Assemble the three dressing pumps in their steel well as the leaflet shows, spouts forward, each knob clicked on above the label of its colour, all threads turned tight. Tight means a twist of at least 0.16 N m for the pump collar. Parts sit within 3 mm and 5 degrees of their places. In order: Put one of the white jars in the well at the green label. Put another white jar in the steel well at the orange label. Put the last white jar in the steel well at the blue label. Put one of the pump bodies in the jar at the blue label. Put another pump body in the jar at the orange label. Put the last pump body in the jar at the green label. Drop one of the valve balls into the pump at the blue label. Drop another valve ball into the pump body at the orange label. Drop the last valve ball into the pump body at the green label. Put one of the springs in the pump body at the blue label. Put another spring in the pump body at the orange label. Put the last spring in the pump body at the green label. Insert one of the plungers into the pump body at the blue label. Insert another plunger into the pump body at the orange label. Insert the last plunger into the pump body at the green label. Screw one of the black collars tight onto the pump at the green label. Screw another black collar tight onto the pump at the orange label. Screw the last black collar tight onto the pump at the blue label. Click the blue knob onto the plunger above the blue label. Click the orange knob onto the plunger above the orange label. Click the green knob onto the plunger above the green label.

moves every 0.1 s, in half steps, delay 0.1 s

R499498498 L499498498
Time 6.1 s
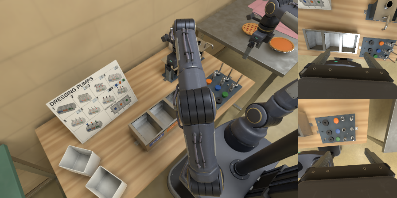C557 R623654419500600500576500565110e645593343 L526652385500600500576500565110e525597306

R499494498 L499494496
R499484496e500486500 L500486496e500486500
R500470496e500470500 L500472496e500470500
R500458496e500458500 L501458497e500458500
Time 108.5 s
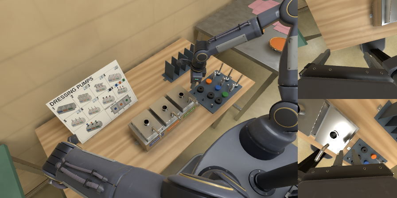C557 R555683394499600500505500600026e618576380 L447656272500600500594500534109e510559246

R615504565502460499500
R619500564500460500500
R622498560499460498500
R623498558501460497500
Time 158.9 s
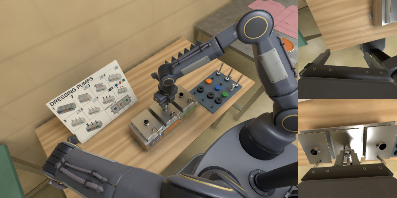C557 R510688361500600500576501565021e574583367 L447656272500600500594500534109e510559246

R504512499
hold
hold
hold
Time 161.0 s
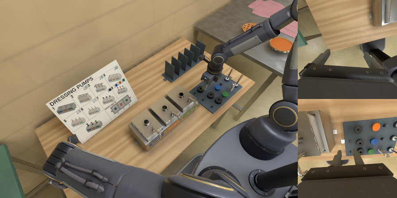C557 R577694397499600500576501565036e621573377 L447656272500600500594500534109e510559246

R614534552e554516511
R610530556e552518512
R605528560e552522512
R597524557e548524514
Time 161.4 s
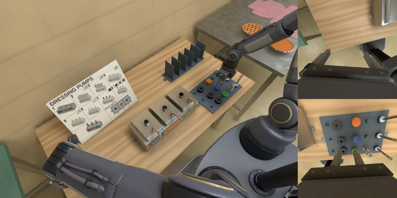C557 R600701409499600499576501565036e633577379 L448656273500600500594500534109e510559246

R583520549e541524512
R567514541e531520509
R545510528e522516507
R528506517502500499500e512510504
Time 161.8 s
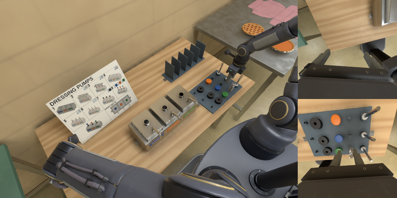C557 R615705418499600499576501565036e641582381 L448656273500600500594500534109e510559246

R514502509e505506502
Re501502502
hold
hold
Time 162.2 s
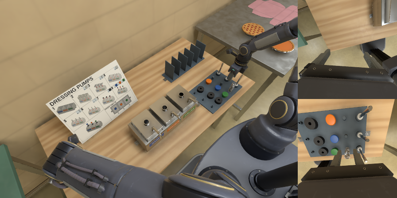C557 R617705419499600500576500565036e641582381 L448656273500600500594500534109e510559246

hold
hold
R499498496
hold
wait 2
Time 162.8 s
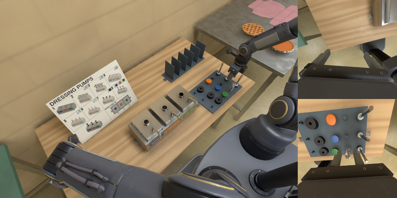C557 R616705419500600500576500565036e641582381 L448656273500600500594500534109e510559246

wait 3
R506496489
R515496479
R525504469
R526514467
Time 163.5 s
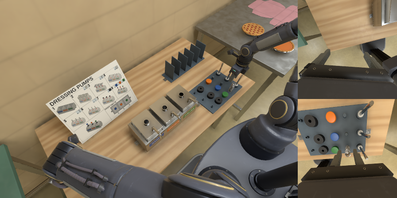C557 R619705415500600500576500565036e642581380 L448656273500600500594500534109e510559246

R517528476
R507538491
R503538497499500498500
R502528499
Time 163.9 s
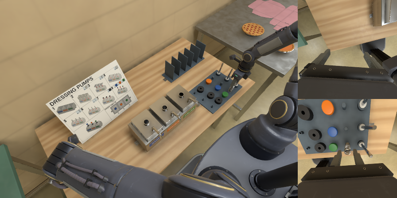C557 R621712413500600500576500565036e642584383 L448656273500600500594500534109e510559246

R501514497
hold
hold
R500500500500500500463
hold
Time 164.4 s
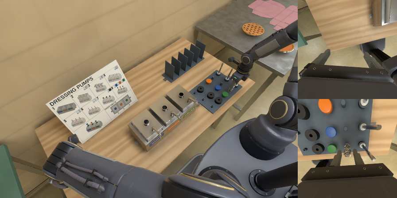C557 R621714412500600500576500565036e641585384 L448656273500600500594500534109e510559246

hold
R501498497
hold
hold
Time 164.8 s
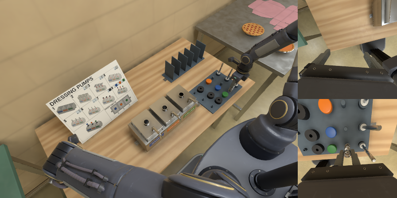C557 R621714413500600500576500565022e641585384 L448656273500600500594500534109e510559246

hold
hold
R500480500
R499460498
R494438496
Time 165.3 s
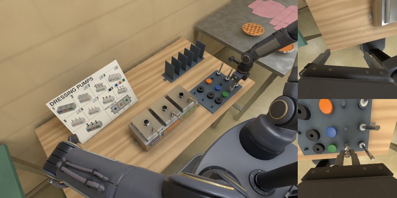C557 R621710413500600500576500565021e642583382 L448656273500600500594500534109e510559246

R484426491
R454420481
R425426471
R405436464
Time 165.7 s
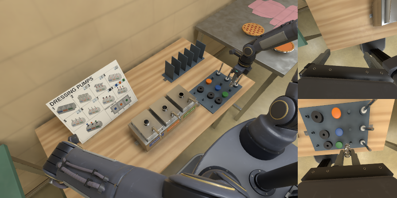C557 R612695409500600500576500565021e639573372 L448656272500600500594500534109e510559246

R392442458e472476478
R391454456
R388458455
R387462456
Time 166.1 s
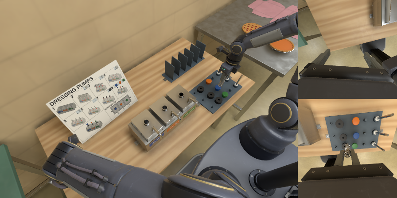C557 R592685402501600500576499565021e634569369 L448656273500600500594500534109e510559246

R382462455
R385462457
R387462456
R387462456
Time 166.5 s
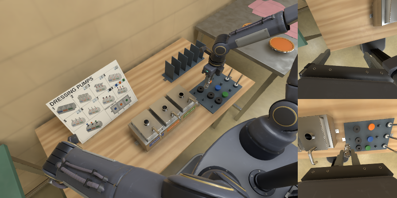C557 R567677393501600500576499565021e624568370 L447656273500600500594500534109e510559246

R389464457
R392470458499500503500
R404480462
R425494471e447520512
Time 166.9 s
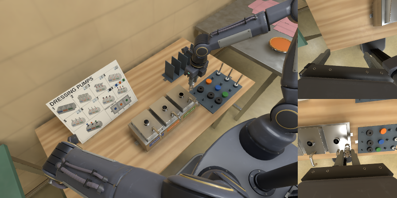C557 R542671384500600499576500565021e607571372 L447656272500600500594500534109e510559246

R447506480
R474518489
R492522495
R502514499
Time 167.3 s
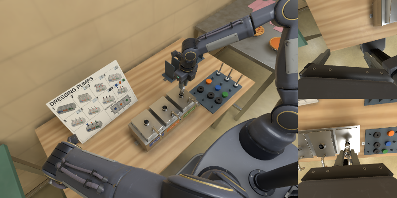C557 R534674381500600499576500565021e601574374 L447656272500600500594500534109e510559246

hold
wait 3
R504498500
hold
R504500500
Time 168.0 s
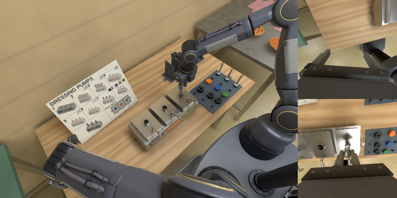C557 R534674381500600500576501565021e601574374 L447656272500600500594500534109e510559246

hold
hold
R502498499
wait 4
R502500499
R502504499
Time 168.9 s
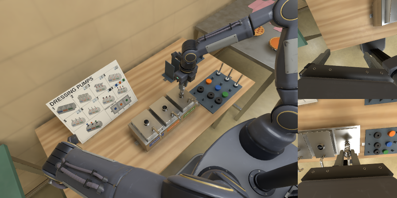C557 R534674381500600499576501565021e601574374 L447656272500600500594500534109e510559246

R502508499
R502510499
R502508499
hold
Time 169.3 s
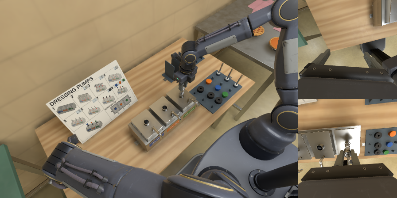C557 R534676381500600499576501565021e600575375 L447656272500600500594500534109e510559246

hold
hold
R503516501
R503534501
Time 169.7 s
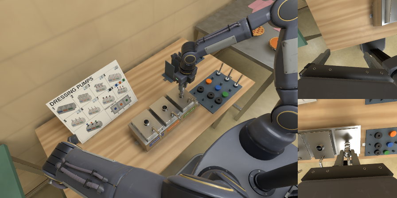C557 R534677381500600500576501565021e600575375 L447656272500600500594500534109e510559246

R502550499
R502552499
R503544497
R504526499503500501512
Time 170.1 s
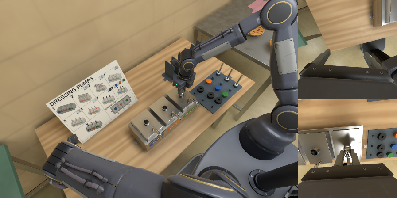C557 R534688381500600499576500565021e595579378 L447656272500600500594500534109e510559246

R502512499
hold
hold
hold
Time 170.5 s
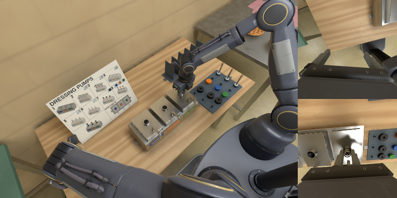C557 R534690381500600500576500565033e594580378 L447656272500600500594500534109e510559246

hold
hold
hold
R504482500500500500490
R508466503
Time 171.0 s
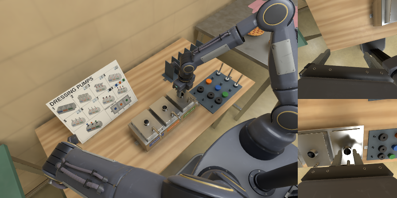C557 R534688381500600500576500565033e594579377 L447656272500600500594500534109e510559246

R523464521
R544472543
R569484568e564494516
R588494584
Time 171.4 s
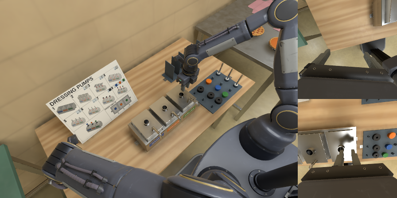C557 R542683389499600500576500565023e604576378 L447656272500600500594500534109e510559246

R598504593
R596508594
R598514597
R596518594
